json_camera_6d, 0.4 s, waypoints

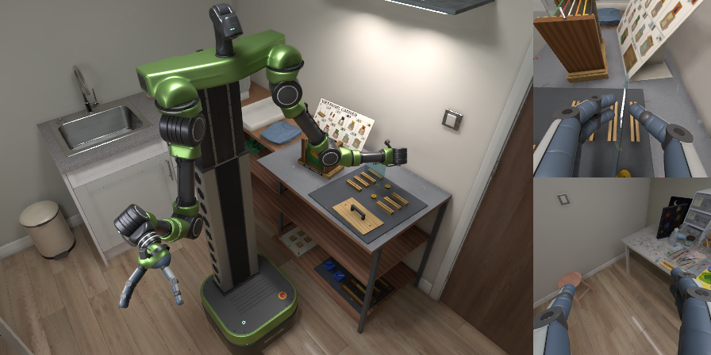R -307 330 1002, 5 93 -36, -100 5 0, 126, tips 0 -75 146, 12 74 147, -12 74 147. L 579 -96 1967, -41 11 90, 85 -31 43, 18, tips 0 18 145, 12 -17 146, -12 -17 146. Base. Camera 1331, -4 -78 -63
{"right": {"position": [-0.307, 0.330, 1.002], "rotation": [-0.016, -0.359, -0.933, -0.999, 0.051, -0.002], "gripper": 0.126, "thumb": [0.000, -0.075, 0.146], "index": [0.012, 0.074, 0.147], "middle": [-0.012, 0.074, 0.147]}, "left": {"position": [0.579, -0.096, 1.967], "rotation": [-0.324, -0.946, -0.030, 0.851, -0.305, 0.427], "gripper": 0.018, "thumb": [0.000, 0.018, 0.145], "index": [0.012, -0.017, 0.146], "middle": [-0.012, -0.017, 0.146]}, "base": [0.000, 0.000, 0.000]}

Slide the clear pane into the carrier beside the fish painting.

{"right": {"position": [-0.307, 0.330, 1.002], "rotation": [-0.017, -0.358, -0.934, -0.999, 0.052, -0.001], "gripper": 0.126, "thumb": [0.000, -0.075, 0.146], "index": [0.012, 0.074, 0.147], "middle": [-0.012, 0.074, 0.147]}, "left": {"position": [0.579, -0.096, 1.967], "rotation": [-0.327, -0.945, -0.025, 0.853, -0.306, 0.424], "gripper": 0.002, "thumb": [0.000, 0.009, 0.145], "index": [0.012, -0.010, 0.146], "middle": [-0.012, -0.008, 0.146]}, "base": [0.000, 0.000, 0.000]}
